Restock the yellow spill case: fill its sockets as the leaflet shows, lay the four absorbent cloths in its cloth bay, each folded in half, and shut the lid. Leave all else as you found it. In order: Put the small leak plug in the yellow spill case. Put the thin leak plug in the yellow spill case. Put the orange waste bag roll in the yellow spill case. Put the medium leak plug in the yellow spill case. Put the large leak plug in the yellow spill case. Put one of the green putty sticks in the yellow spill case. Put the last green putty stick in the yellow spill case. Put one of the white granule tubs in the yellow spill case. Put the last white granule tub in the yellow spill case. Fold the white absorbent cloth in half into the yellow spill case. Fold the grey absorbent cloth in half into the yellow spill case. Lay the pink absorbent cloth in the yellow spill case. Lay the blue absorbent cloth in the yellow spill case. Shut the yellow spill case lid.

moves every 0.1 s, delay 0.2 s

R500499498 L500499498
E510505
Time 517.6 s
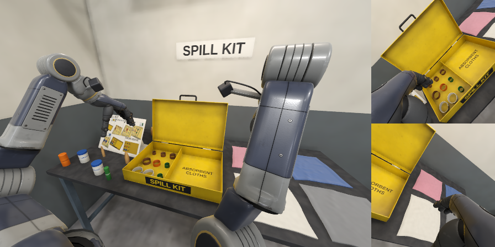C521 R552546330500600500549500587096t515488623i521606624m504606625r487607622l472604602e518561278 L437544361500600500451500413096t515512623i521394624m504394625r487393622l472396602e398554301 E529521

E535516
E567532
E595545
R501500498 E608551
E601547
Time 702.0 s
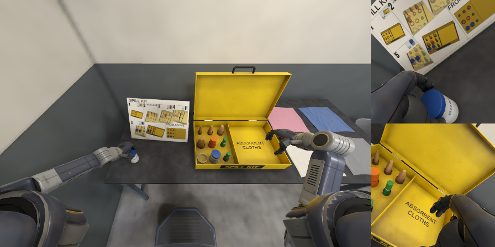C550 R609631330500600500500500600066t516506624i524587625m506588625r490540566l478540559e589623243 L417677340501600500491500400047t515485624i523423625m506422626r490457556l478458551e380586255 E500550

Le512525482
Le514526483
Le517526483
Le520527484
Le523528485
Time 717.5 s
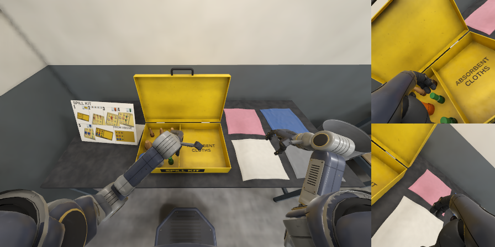C550 R609631330500600500501500600066t516506624i524587625m506588625r490540566l478540559e589623244 L493634330500600500490500400066t515494624i524413625m506412626r490460566l479461560e434626271 E500550

B504434499
B504435500
B504437500
B504438500
B504439499
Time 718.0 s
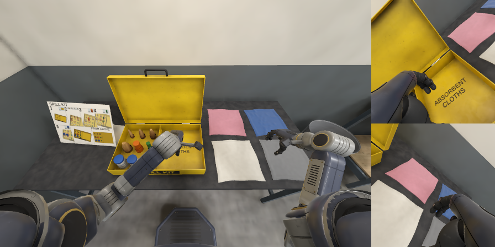C550 R609632329500600500501500600066t516506624i524587625m506588625r490540566l478540559e592623244 L493634330500600500490500400066t515494624i524413625m506412626r490460566l479461560e437626271 E500550

B504441499
B504443500
B504445500
B504448500
B503451500
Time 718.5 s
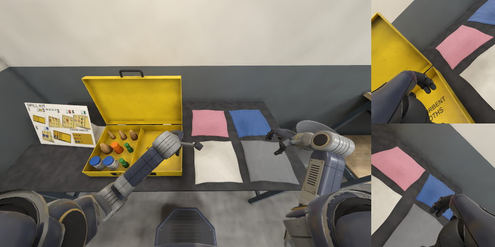C550 R608632330500600500500500600066t516506624i524587625m506588625r490540566l478540559e592623244 L493634330500600500490500400066t515494624i524413625m506412626r490460566l479461560e436626271 E500550

B503454500
B503458500
B502462500
B502465499
B502469499
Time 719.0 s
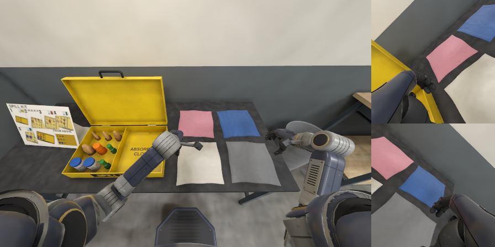C550 R608632330500600500500500600066t516506624i524587625m506588625r490540566l478540559e588623244 L493634330500600500490500400066t515494624i524413625m506412626r490460566l479461560e433626271 E500550

B502474500
B501478500
B501482500
B501486500
B501491500
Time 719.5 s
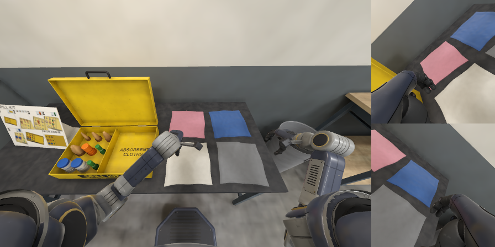C550 R608632329500600500500500600066t516506624i524587625m506588625r490540566l478540559e588623243 L493634330500600500490500400066t515494624i524413625m506412626r490460566l479461560e433626270 E500550

B500496500
hold
hold
hold
hold
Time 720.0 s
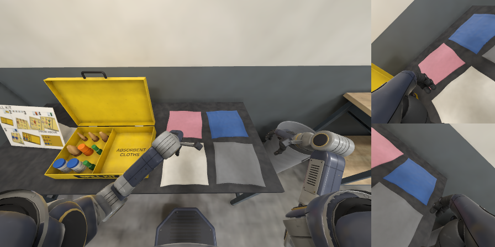C550 R608631329500600500500500600066t516506624i524587625m506588625r490540566l478540559e588623243 L493634330500600500490500400066t515494624i524413625m506412626r490460566l479461560e433626270 E500550

hold
hold
hold
hold
hold
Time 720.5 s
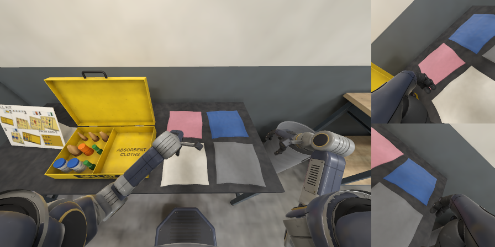C550 R609632329500600500501500600066t516506624i524587625m506588625r490540566l478540559e589623243 L493634330500600500490500400066t515494624i524413625m506412626r490460566l479461560e433626271 E500550

R499504499e500505500 L499505499e500505500
R499512499e500513500 L499513499e500513500
R499519499e500519500 L499519499e500519500
R499524499e498522500 L499524499e500522497
R499525499e497522500 L499525499e500522496
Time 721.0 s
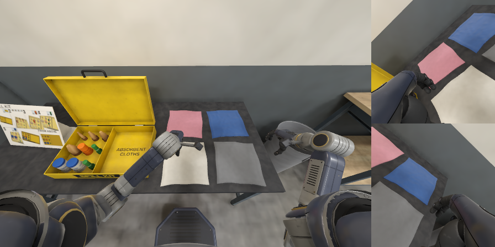C550 R609632330500600500501500600066t516506624i524587625m506588625r490540566l478540559e589624243 L493634330500600500490500400066t515494624i524413625m506412626r490460566l479461560e434627270 E500550

R499522499e499521500 L499522498e500521498
R499519499e501520500 L499519499e500520500
R499518499e501520501 L499519499e500520501
R500518499e501520501 L499519499e500520501
R500515499e503518501 L499516499e500518505
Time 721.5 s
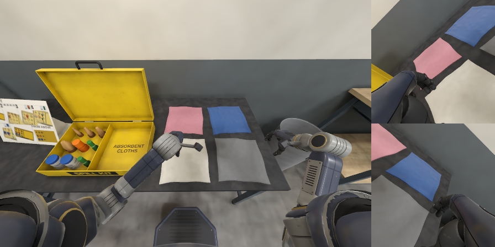C550 R609633330500600500501500600066t516506624i524587625m506588625r490540566l478540559e588625243 L493635330500600500490500400066t515494624i524413625m506412626r490460566l479461560e434628269 E500550

R499508499e505513501 L499508499e499513508
hold
hold
hold
hold
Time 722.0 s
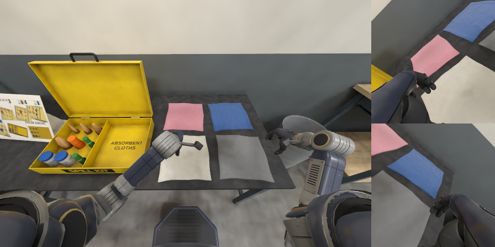C550 R609631330500600500500500600066t516506624i524587625m506588625r490540566l478540559e589623243 L493633330500600500490500400066t515494624i524413625m506412626r490460566l479461560e433626271 E500550

R498500499500499500500t499501500i500499500m500499500 L500500499500501500500t500499500i500502500m500501500
R489501501500496500500t499505500i500495500m500495500 L500501498500504500500t500495500i500506500m500505500
R479502504500492500500 L500502496500508500500
R469503507500487500500t500505500i500495500m500495500 L501503493500512500500t500495500i500506500m500505500
R463503508500484500500t500504500i500496500m500495500 L501503493500514500500t500495500m500505500
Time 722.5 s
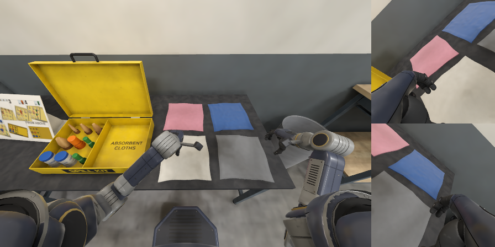C550 R605632330500600500496500600062t515508624i524584625m506585625r490540566l478540559e588623244 L493634329500600500486500401061t515492624i524416625m506415626r490460566l479461560e433626269 E500550

R461503509500483500500t500501500i499499500m500499500 L502503493500515499500t500498500i500501500m500502499
R461504509500483500500t501508500i499496500m500496500r500500499l501500499 L502504492500516499500t501491500i500504500m500504499r500500498l500500498
R461504509500483500500t500501500i500499500m500499500r500501500l500499501e503498508 L502503492500516500500t500498500i500501500m500502500r499500500l501500500
R460504509500483500500t500508499i500495499m500495499r500500499l500500499e505497509 L502503492500516500500t501493500i500504500m500504500r500500499l500500499
R461504509501484500500t500498500i500501500m501500500r500500501l500500501e504497511 L501504493500516500500t500502500i500498500m500499500r500500501l500500501
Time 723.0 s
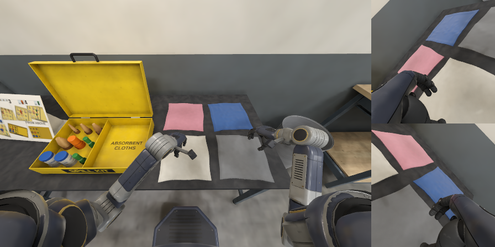C550 R586634336500600500466500594050t515515624i523579625m506580625r490540566l479540559e588623248 L495636326500600500459500409048t515484624i524422625m506421625r490460565l478461559e432628262 E500550

R461504509501484500500i500501500m500501500 L501504493500516500500
R461504509500483501500 L502503492500515499500m500498500
R461504509500483500500m500501500 L502503492500515499500e494499497
R461504509500483500500 L502504493500516500500t500501500
R461504509500483501500 L501504493500516500500
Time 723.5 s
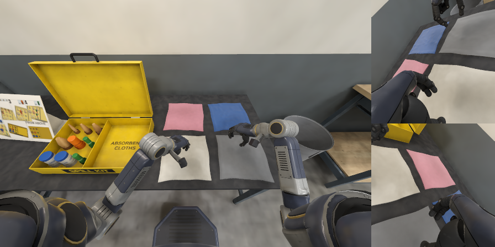C550 R564637341500600500438500578050t515514624i524579625m506579625r490540566l479539560e591621257 L496638322500600500433500425049t515485624i524421625m506421625r490460566l478461560e430628259 E500550

R462504509501484501500 L502504492500515500500
R462504509501484500500 L502503493500515500500
R461504509500483500500 L502503493500516500500
R461503509500483500500e498487530 L501504492500516500500
R461503509501484500500e496487530 L502504492500515500500
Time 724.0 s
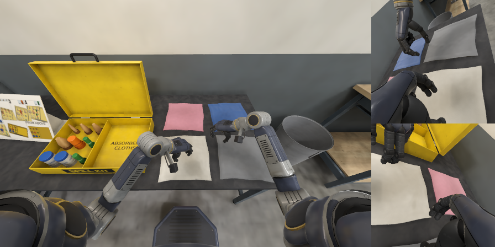C550 R543639347500600500416501554050t515514624i524579625m506579625r490540566l479539560e591616271 L497640319500600500414500449050t515485624i524421625m506421625r490460566l478461560e426627260 E500550

R461504509501484501500 L502503492500515500500
R462504508500483501500 L502503492500516500500
R462504509500483500500 L502503493500516499500
R462504509501484500500 L502505493499515500500
R463506508501485501500 L502507493499514500500
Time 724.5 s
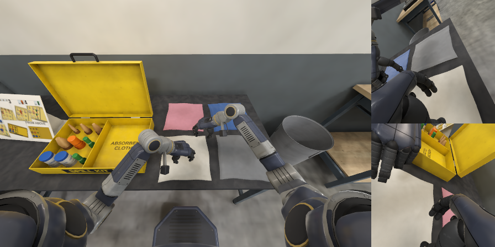C550 R521642352500600499403501524050t515514624i524579625m506579625r490540566l479539560e585609289 L499642315500600500403500477050t515485624i524421625m506421625r490460566l478461560e423625264 E500550

R468514506500487501500 L502514494500512500500
R474523504500491500500 L502523495500508500500e500501495
R481533502501495500500 L502533497500504500500e503505487
R487539500 L501539498e506507483
R492533499 L501533498
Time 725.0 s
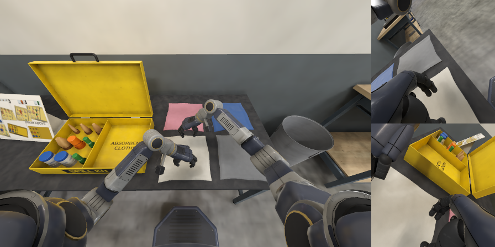C550 R504651357501600499400501500050t515514624i524579625m506579625r490540566l479539560e573606298 L500651312500600499400500499050t515485624i524421625m506421625r490460566l478461560e423625263 E500550

R495522498 L501521499
R498511499 L500510499
hold
R500499499
hold
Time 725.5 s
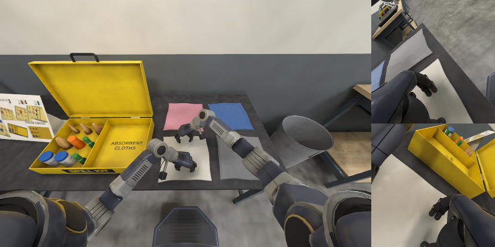C550 R500664357500600500400500500050t515514624i524579625m506579625r490540566l479539560e569608297 L500664312500600500400500499050t515485624i524421625m506421625r490460566l478461560e425627258 E500550

hold
hold
L501500499
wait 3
R500503499500500501500 L500503499500500499500
R500509499500500502500 L500507499500500498500
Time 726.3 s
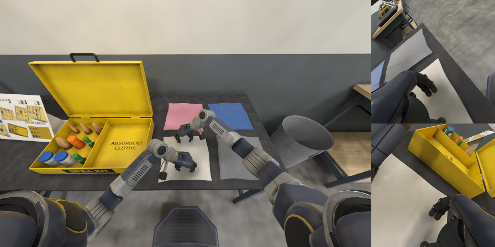C550 R500664357500600500400500500050t515514624i524579625m506579625r490540566l479539560e569608297 L501664312500600500400500499050t515485624i524421625m506421625r490460566l478461560e425627258 E500550

R500510499 L500506498
R501506499
R500503499 L500501499
R500502499 L500502499
L500502499
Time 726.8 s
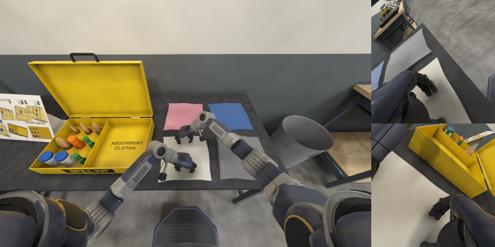C550 R500667357498600500400498500050t515514624i524579625m506579625r490540566l479539560e568609296 L501666312501600500400501499050t515485624i524421625m506421625r490460566l478461560e426627256 E500550

R501502499 L500502499
Rt499501500 L500503500
L500503500
Rt500503500i500499500m500499500 L500503499t500497500i500501500m500501500
R500502499t500510499i500495500m500496500r500500498l500500498 Lt500490499i500504500m500504500r500500498l501500498
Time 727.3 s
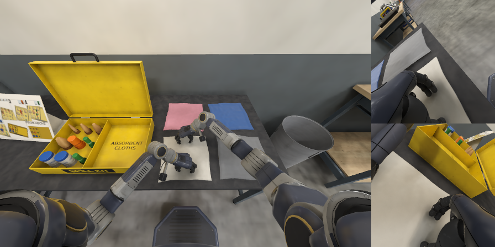C550 R500668357499600500400499500050t515514624i524579625m506579625r490540566l479539560e568609297 L501668312502600499400502499050t515486624i524421625m506421625r490460566l478461560e426627257 E500550

Rt501516498i499492500m500493499r500500497 Lt501484498i499507500m500507499r500500497
Rt501519497i499492499m500492498l501500497 Lt501482497i499508499m500508498l501500497
Rt502524495i499489498m499488497r500500497 Lt502475494i499512498m499512497r500500497l501500497
Rt501516496r500500497l501501498 Lt501483496r500500497
Rt500509498i500492499m500493500r500500497l501500498 Lt501489498i500509499m500507499l501500498
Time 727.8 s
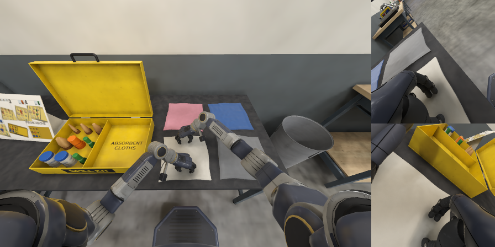C550 R500668357499600500400499500032t516526623i523573625m506573624r490540564l479539557e568609297 L501668312501600500400501499032t515474623i523426625m506427624r490460563l479461557e426627256 E500550

R501501499t499500501r500500497l500500498 L499502499t500499501r500500497l500500498
R501502499t499496502i500497500m500499501r500500497l500500498 Lt500503502m500501501l500500498
Rt499494502m500500501l500500498 L499502499t500506502i500502500r500499497l500500498
Rt499494502i500498500r500501498l500501498 L499503499t500506503i500501501m500500502l500499498
Rt499494502i500498501m500501501l500501499 Lt499506502l500499499
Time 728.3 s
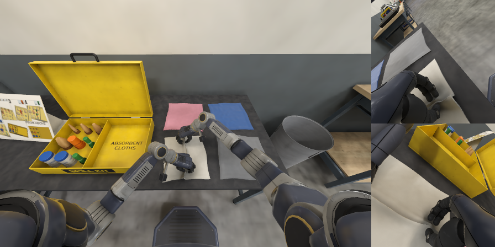C550 R500668357498600500400498500015t516536621i523567624m506565623r490540559l479540554e568609297 L501668312502600500400502499014t516463621i523433624m506434623r490460559l479461553e426628256 E500550

Rt499495502i500499501r499501500l500501500 Lt499506502i501500501m500499502r500499501l500499500
Rt499493502i500500501m500502501r499500503l500500503 Lt499507501i501498500m500497501r500500503l500500503
Rt499492502i500502500m500504501r500499504l500499503 L499503499t499509502i501497501m500496501l500501503
Rt499491501r500499507l501497504 Lt500509502r500501506l500501506
Rt499490501i501502500m500504501l501498503 L499502499t500510502i501496501m500496501
Rt499489502m500504502r500501503l501499503 Lt500511502r500500504
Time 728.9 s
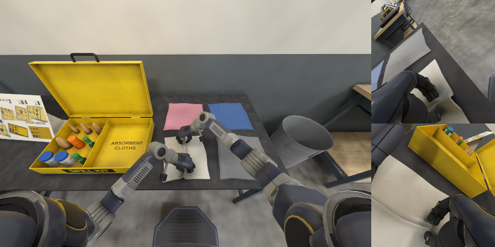C550 R500668357498600500400498500020t516532623i523568625m506567624r490540562l479540556e568609297 L501668312502600500400502499019t515468623i523434625m506433624r491459561l479461556e426628256 E500550

Rt500498501i500501500m500501501r500501501l500501502 L499503499500501500500t500506501i501499500m500500501
Rt500504500i500498500m500499500r500501499l500501500 Lt500503501m500499501r500500501
Rt501509498i500496499m500496499r500500497l500501498 Lt500498500i500501500m500501500
Rt501510498i500495499 Lt500495499i500502499m500502499r499500497l501500497
Rt501516496i499492498m500493498r500500497l501500497 Lt501489497i499505499m500505498
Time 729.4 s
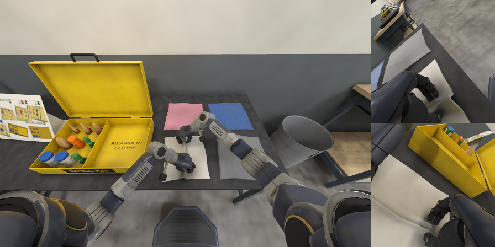C550 R500668357498600500400498500022t515530623i523568625m506567625r490541565l479539558e568609297 L501668312502600500400502500022t515470624i524433625m506433625r491460565l478461559e426628256 E500550

R500502498t501516495i499491498m500492498r500500497l501501498 Lt502482494i499509498m500508497
R501502498t502519492i498487497m500489496l501501498 Lt503475491i498512497m500511496r500500497l501500498
Ri499488497r500500497l500500498 Lt502479491i498512496m500510496l501499498
R502502499t501511495l500500498 Lt502484493i499512496m500508497r500500497l500500498
R502503499t501509497i499491498m499494498r500501497l500500498 Lt502486494i499510497m500507498r500499497l500500498
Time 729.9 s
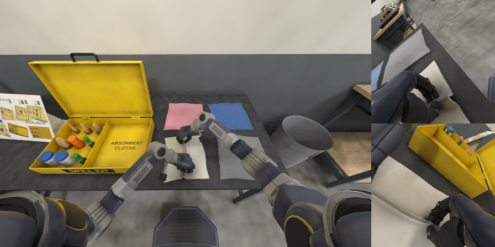C550 R500668357498600500400498500003t516544620i523562624m507560623r490540560l479540554e568609296 L501668312503600500400503500003t516457620i523438624m506439622r490460561l479460555e426628256 E500550

Rt500507498i499492498m499495499l500501498 L499503499t502488496l500500498
Rt500505499i499493499r500501498 Lt501490496i499509498m499506498r500499497l500499498
Rt500502500i500495499m500497500 Lt501492498i499508499m499505499r500499498l500499498
Rt500500501m500498500r499501498l500501499 Lt501495499i499506499m500503500
Rt500504499i500494499m500495499 Lt501490497i499508498m500506499r500499499l500499499
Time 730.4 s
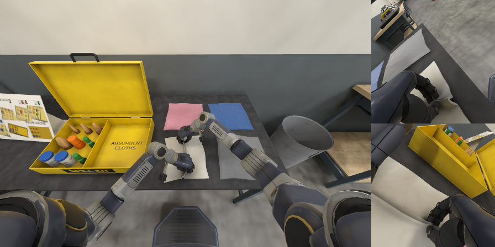C550 R500668357498600500400498500003t516543621i523562625m506560624r490541557l479541552e568609297 L501668312503600500400503500003t516457621i523439624m506440623r490459557l478460552e427628256 E500550

Rt500505498i499493498r499501499 Li499508498m500506498r500499499
Rt501512495i499489497m500492497r500501500 Lt502482492i499513496m499510496
Rt501516493i498487496m499490496 Lt502481491
Rt502520491i498486495m499488495 Lt503479490i498514495m499511495r499499500
Rt502521490i498485495m499488494 L499503500m500511495
Rm500488494 Li498514495
R502503499t502521489 Lt503478490i498514495m500511495
Rt502522489i497485494m499487494
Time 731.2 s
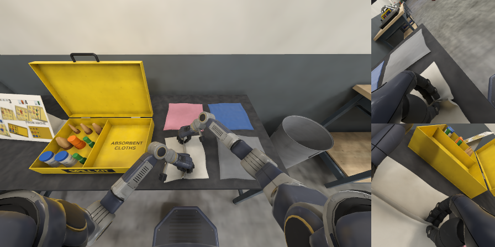C550 R500668357498600500400498500001t517544622i524561625m506558624r490543556l478542551e568609297 L501668312503600499400503500001t516457622i523440625m506441624r490457556l478459551e426628257 E500550

Ri497484494 Lm499512495
Lt503478489i497515494
hold
Li497515495
R503500499 L499500500
R503493499 L498494500501500502500
R503485499500499499500 L498486500t503477489i498516494m500512494
R503478499500499498500 L498478499500500502500m500512494
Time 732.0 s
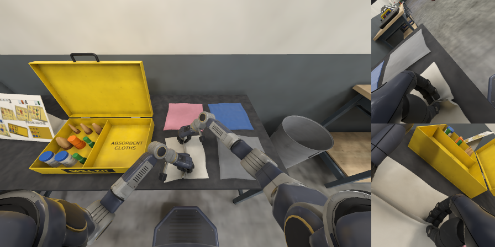C550 R500667357498600500400498500000t517544622i524560625m506558624r490543556l478542551e569609297 L501667312502600499400502500001t515457622i523440625m506442624r489457556l478459551e426627257 E500550

R503474499 L498474498
R502473498 L499474498t503476488i497516494
R501474499 L500475498500500501500m498513494
R501474500t502523489 L500475499
R500474499 L500474499
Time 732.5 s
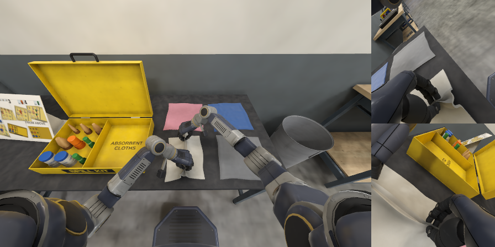C550 R501655357500600500400500499000t517543622i524560625m506558624r490543556l478542551e572606298 L500655312500600500400500500001t516457622i524441625m507442624r489457556l478459551e423625263 E500550

R500475499m499487494e504490507 L500474499t503475488
R500475499i497484494e504488508 L500475499i497516494
R500474499 L500475499
R500474499 L501474499
R500474499 L501474498
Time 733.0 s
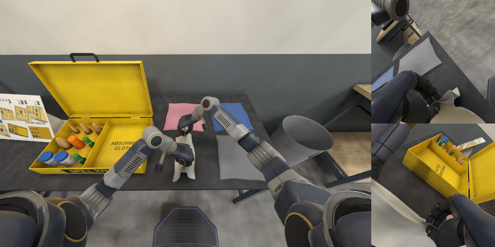C550 R502641357500600500400500499000t517544622i524560625m505557624r490543556l478542551e574602301 L500641312499600500400499500000t515458623i524442625m506443625r489457556l478459551e421621271 E500550

R500474499 L500475498m500513493
R500474499 L500475499
R499474499 L500475499t503474487
R499474499 L501475498e497487520
R500475499 L501474498e497486520
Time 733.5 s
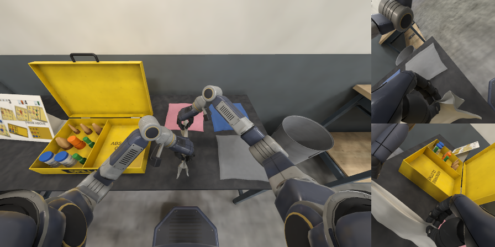C550 R501627357500600500400500499000t517543622i524560625m505557624r490543556l478542551e575597305 L500627312499600500400499500000t516458623i525442626m507443624r489457556l478459551e420616281 E500550

R500475499 L500474499e499486519
R500478499 L500478499e500488516
R500484499 L500485499e500491512
R500490499 L500491499
L500496499
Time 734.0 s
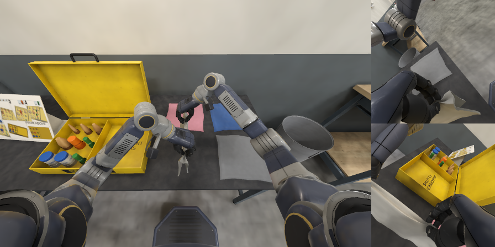C550 R501614357500600500400500499000t517543622i524560625m505557624r490543556l478542551e575591308 L500614312499600500400499500000t516458623i525442626m507443624r489457556l478459551e420609290 E500550

hold
hold
hold
hold
hold
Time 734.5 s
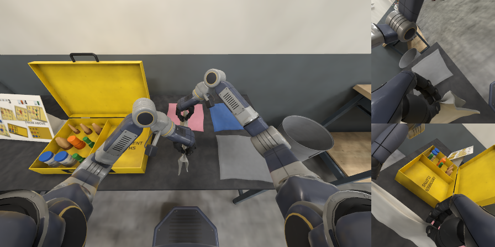C550 R501612357500600500400500499000t517543622i524560625m505557624r490543556l478542551e574591308 L500612312499600500400499500000t516458623i525442626m507443624r489457556l478459551e420608291 E500550

hold
hold
hold
hold
hold
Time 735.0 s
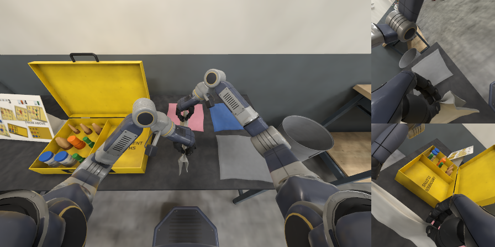C550 R501612357500600500400500499000t517543622i524560625m505557624r490543556l478542551e574591308 L500612312499600500400499500000t516458623i525442626m507443624r489457556l478459551e420608291 E500550

hold
hold
hold
R500494499 L500495498
R500490499 L500490498
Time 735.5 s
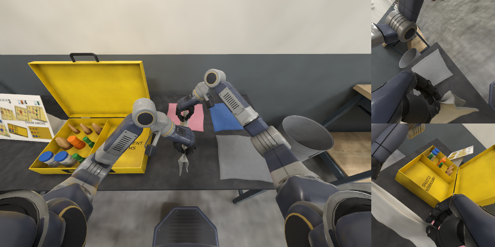C550 R501612357500600500400500499000t517543622i524560625m505557624r490543556l478542551e574591308 L500612312499600500400499500000t516458623i525442626m507443624r489457556l478459551e420608291 E500550

R500488499 L500488499
R500488499 L501489499
R500493499 L501493498
hold
hold
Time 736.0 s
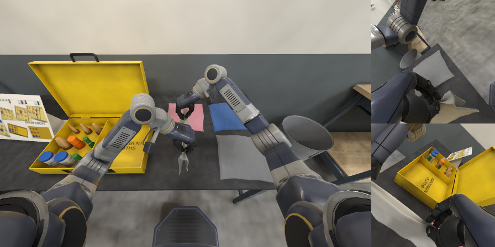C550 R501607357500600500400500499000t517543622i524560625m505557624r490543556l478542551e574589309 L500607312499600500400499500000t516458623i525442626m507443624r489457556l478459551e420605295 E500550

hold
hold
B500502500
B502509500
B504519500
R496499500500500499500 B506530500
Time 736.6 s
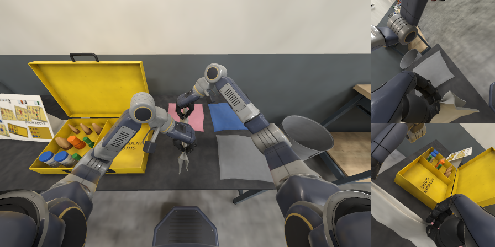C550 R501607357500600500400500499000t517543622i524560625m505557624r490543556l478542551e574589309 L500607311499600500400499500000t516458623i525442626m507443624r489457556l478459551e420605295 E500550

B508540501
B510548501
B511554501
B512559501
B513562501
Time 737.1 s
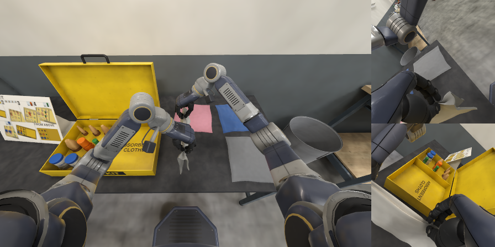C550 R501607357501600500400501499000t517543622i524560625m505557625r490543556l478542551e570588311 L500607312499600500400499500000t516458623i525442626m507443624r489457556l478459551e416605295 E500550

B513562501
B513561501
B512558501
B511553501
B510547501
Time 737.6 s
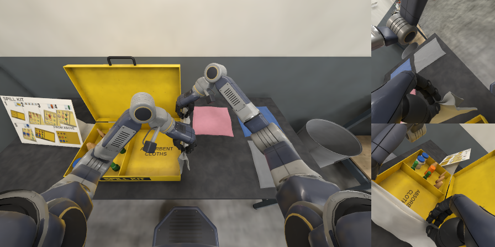C550 R501607357501600500400501499000t517543622i524560625m505557625r490543556l478542551e571588310 L500607311499600500400499500000t516458623i525442626m507443624r489457556l478459551e418605295 E500550

B508539501
B506530500
B504519500
R504499498 B502509500
hold
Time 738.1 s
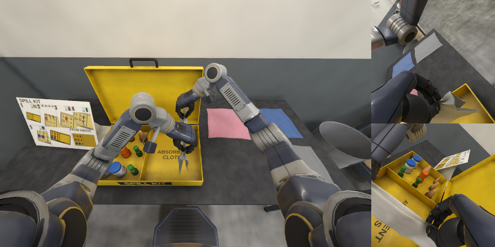C550 R502607357501600500400501499000t517543622i524560625m505557624r490543556l478542551e575588309 L501607311499600500400499500000t516458623i525442626m507443624r489457556l478459551e421605295 E500550

hold
hold
hold
hold
hold
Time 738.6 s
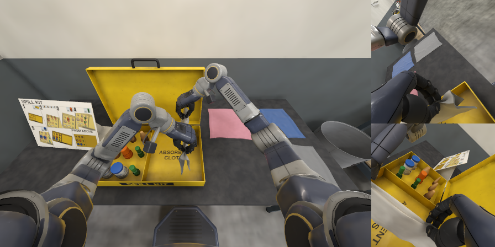C550 R501607357500600500400500499000t517543622i524560625m505557624r490543556l478542551e573588310 L500607311499600500400499500000t516458623i525442626m507443624r489457556l478459551e420605295 E500550

hold
hold
hold
hold
hold
